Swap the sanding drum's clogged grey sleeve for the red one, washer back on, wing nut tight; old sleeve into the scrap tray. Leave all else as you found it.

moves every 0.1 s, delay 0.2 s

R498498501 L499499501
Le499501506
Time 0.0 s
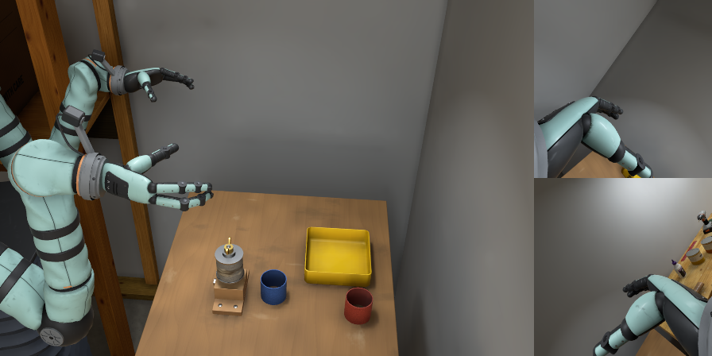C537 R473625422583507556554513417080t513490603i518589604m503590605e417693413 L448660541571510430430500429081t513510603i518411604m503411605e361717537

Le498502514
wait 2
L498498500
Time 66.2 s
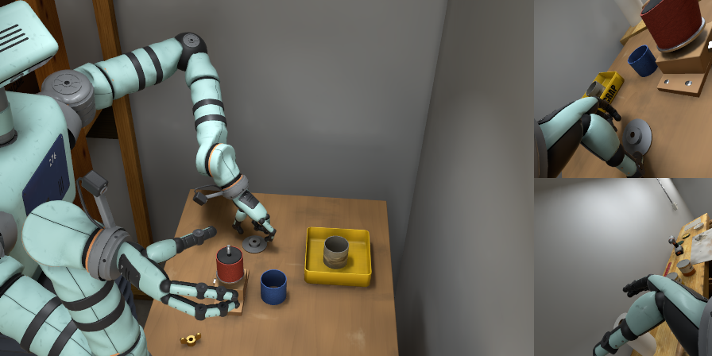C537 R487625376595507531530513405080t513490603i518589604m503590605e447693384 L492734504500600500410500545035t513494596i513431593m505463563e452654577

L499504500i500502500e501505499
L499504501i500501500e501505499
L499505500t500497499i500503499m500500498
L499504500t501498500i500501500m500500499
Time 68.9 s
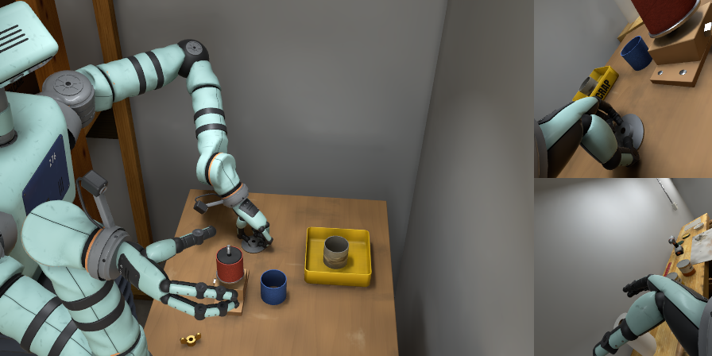C537 R487625376595507531530513405080t513490603i518589604m503590605e448693384 L492740504500600500410500545011t514478590i515445591m505463559e453659577

L498470497
L497462493
L495457487m500500498
L493457481e504471488
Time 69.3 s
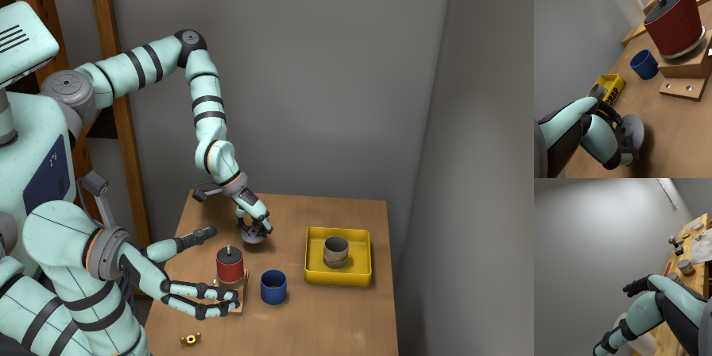C537 R487625376595507531530513405080t513490603i518589604m503590605e448692384 L492730504501600500410501544011t514477590i514445592m505463556e452653578

L491459475
L489462469m500499498
L487467465
L487473463
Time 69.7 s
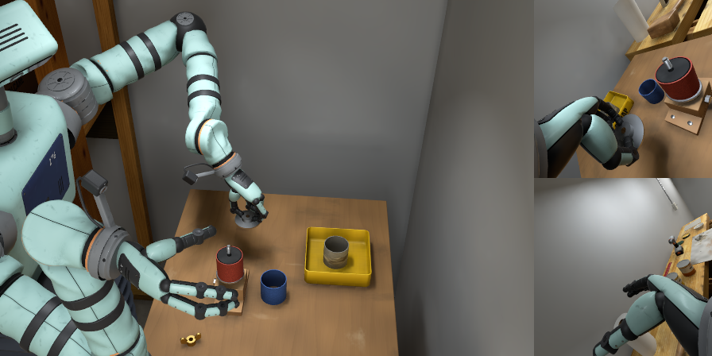C537 R487625375595507531530513405080t513490603i518589604m503590605e447692384 L489712494501600500410501545011t514477590i514445592m505463554e453641574

L487479463
L488487466
L489494470500501500500
L491501477e509499475
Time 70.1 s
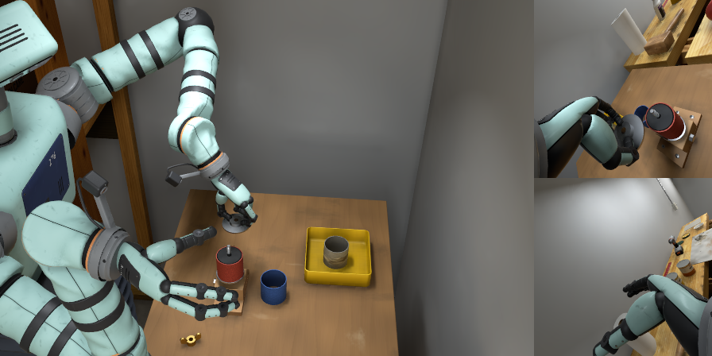C537 R487625375595507531530513405080t513490603i518589604m503590605e447693384 L484701478500600500410500544011t514477590i514445592m505462553e458633561

L493507484e507502481
L495508492
L498506498
L499502501
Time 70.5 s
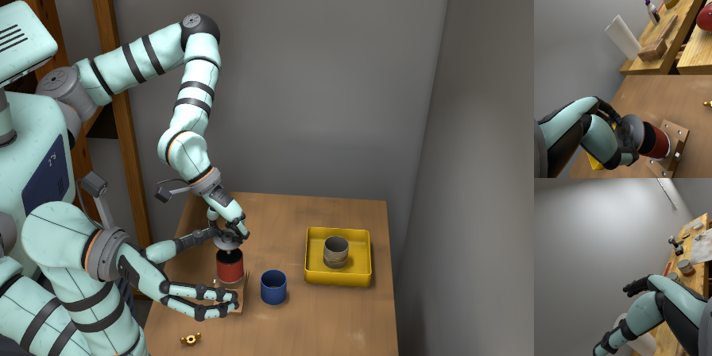C537 R487625375595507531530513405080t513490603i518589604m503590605e447693384 L481703468500600500411500545011t514477590i514445592m505462553e463632549

hold
hold
hold
L500500500
L502502500
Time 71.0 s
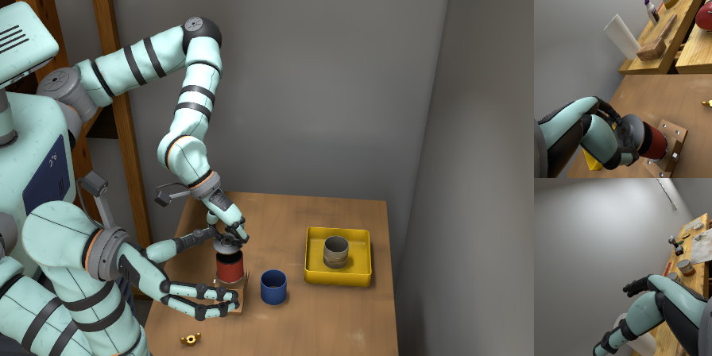C537 R487625375595507531530513405080t513490603i518589604m503590605e448692384 L480705468500600500411500545011t514477590i514445592m505462553e463633548

L501503501
L499503501
L498502501
L499503501
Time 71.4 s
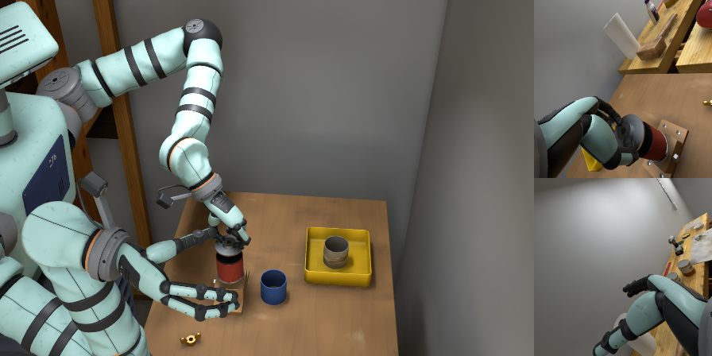C537 R487625375595507531530513405080t513490603i518589604m503590605e448693384 L481706468500600500411500545011t514477590i514445592m505462553e464634548

hold
L499503501t500493498
hold
hold
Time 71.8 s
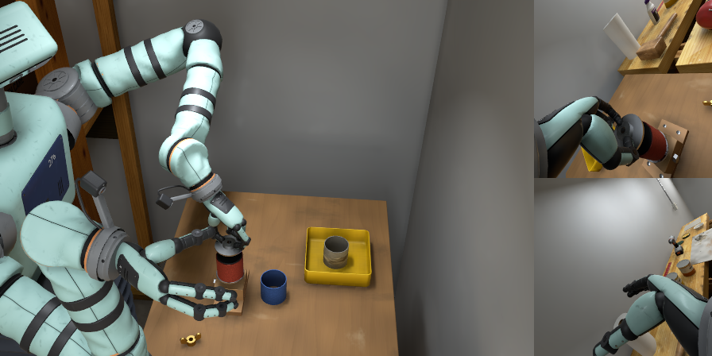C537 R487625375595507531530513405080t513490603i518589604m503590605e448693384 L481706468500600500411500545011t514477590i514445591m505462553e464634548

L500502501
L501501501
L500500502
L499501503
L498501503
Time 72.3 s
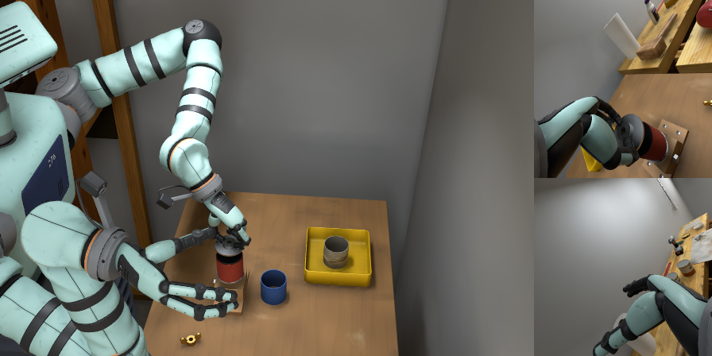C537 R487625375595507531530513405080t513490603i518589604m503590605e448693384 L481706468500600500411500545011t514477590i515445591m505462553e464634548

L497501502
L496501501
hold
L498499499t499492497i502510495
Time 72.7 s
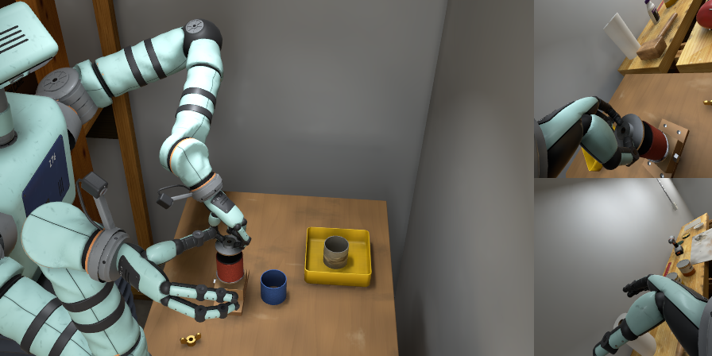C537 R487625375595507531530513405080t513490603i518589604m503590605e448693384 L481706468500600500411500545011t514477590i514445591m505462553e464634549

L499498498
hold
L500498499
L501498500
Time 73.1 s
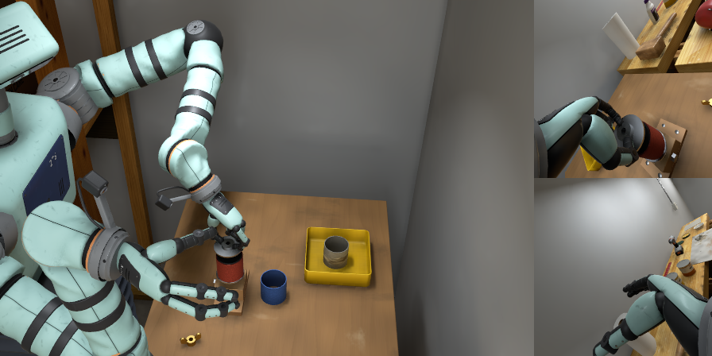C537 R487625375595507531530513405080t513490603i518589604m503590605e448692384 L481707468500600500411500545011t513477591i515445592m505462553e464635548

L502498501
hold
L501498502
L500498502
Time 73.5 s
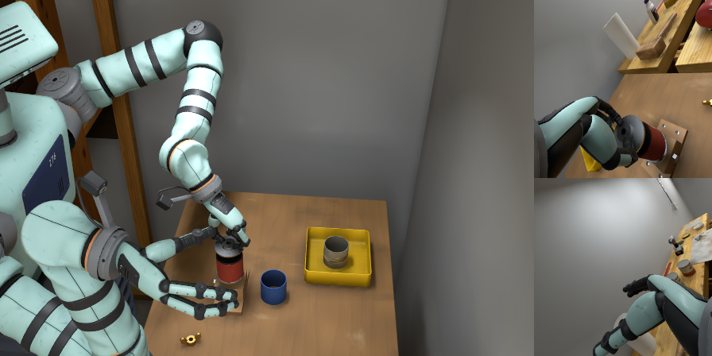C537 R487625375595507531530513405080t513490603i518589604m503590605e448692384 L481707468500600500411500545011t513478591i515446591m505462553e464635548

L499499501
hold
L498500501
hold
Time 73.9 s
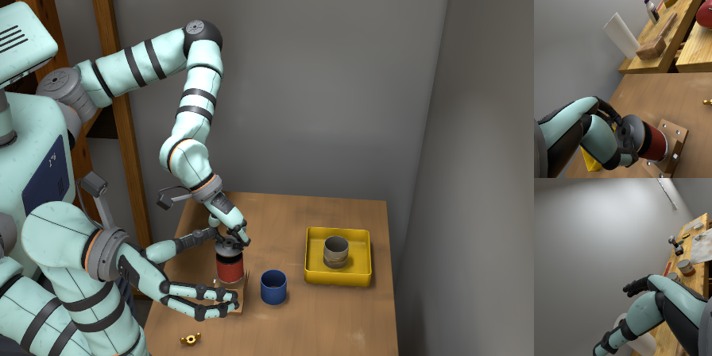C537 R487625375595507531530513405080t513490603i518589604m503590605e448693384 L481706468500600500411500545011t513478591i515446591m505462553e464635548

hold
hold
L499503500
L499507500
